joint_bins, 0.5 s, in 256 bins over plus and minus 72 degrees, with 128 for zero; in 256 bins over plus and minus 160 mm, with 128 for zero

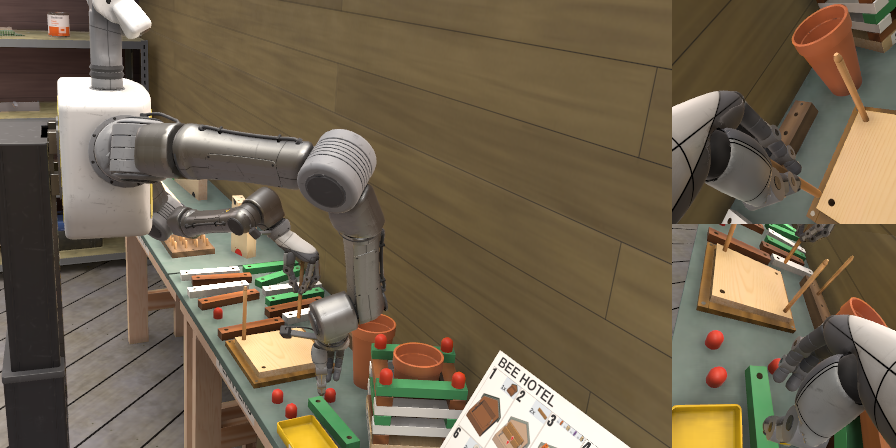R joints 84 65 -135 104 -135 -10 -151, 446 -294 114, 0 0 -100, 42 91 0, 35, tips 14 25 134, 25 76 135, 6 76 135, -11 77 131. L joints 17 28 -47 122 13 -77 31, 513 84 153, 1 0 -100, -87 50 -1, 0, tips 17 -42 134, 25 -55 135, 7 -60 136, -11 -52 132. Torso joints 893. Camera -37 -1546 926, 34 88 -33, 94 -34 7

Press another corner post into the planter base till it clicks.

128 128 128 128 128 128 128 86 128 128 128 128 128 128 128 128 128 128 128 128 126 128 127 126 127 130 128 0 128 131 129 129 127 129 128 128 128 128 128 128 128
